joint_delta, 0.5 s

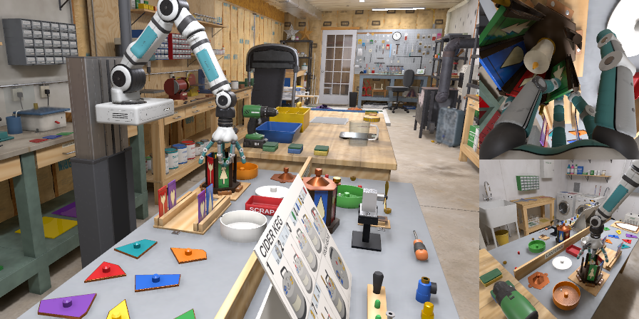R joints 4 35 118 -5 29 60, 510 -41 135, -2 -4 -100, 52 -86 3, 3, tips 0 -8 146, 89 -29 145, 7 8 148, -6 7 148, -89 -29 145. Torso joints 791. Base. Camera 1043 -1468 554, -30 92 -26, 95 31 1

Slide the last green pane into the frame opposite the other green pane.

R500500501500498500512t500491499i508498496m504506499r495506499l492498496 B500500500
